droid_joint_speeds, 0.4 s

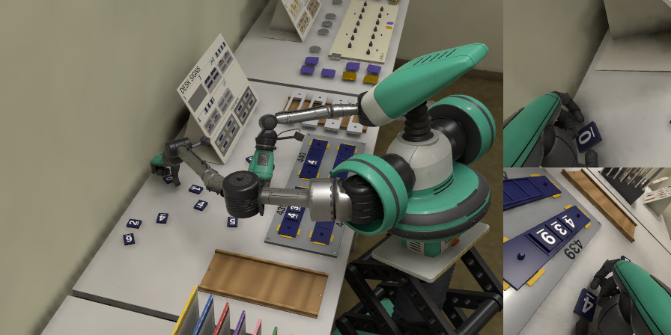R joints 91 2 -86 61 112 -74 -75, 485 136 783, 1 0 -100, -60 80 0, 30, tips 16 16 107, 16 78 108, 6 44 74, -10 40 66, -22 39 59. L joints 94 40 -88 52 83 -45 5, 742 314 783, 0 1 -100, -99 16 0, 26, tips 16 -18 107, 16 -76 107, 6 -43 74, -10 -40 66, -22 -39 59. Torso joints 160. Base. Camera -546 1163 2023, 57 -54 -62, -68 -73 0

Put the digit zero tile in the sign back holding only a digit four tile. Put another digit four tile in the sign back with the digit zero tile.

[-0.02, 0.00, 0.00, 0.00, -0.01, 0.01, -0.01, 0.68, 0.000, 0.000, 0.000, 0.000, 0.000, 0.000, 0.000, 0.000, 0.000, 0.000, 0.000, 0.000, 0.000, 0.000, 0.000, -0.01, -0.01, 0.00, -0.01, 0.00, 0.01, -0.01, 0.76, 0.001, -0.002, -0.002, 0.001, 0.006, -0.001, 0.000, 0.000, 0.000, 0.000, 0.002, 0.001, 0.001, 0.000, 0.001, 0.000, 0.000, 0.000, 0.000]
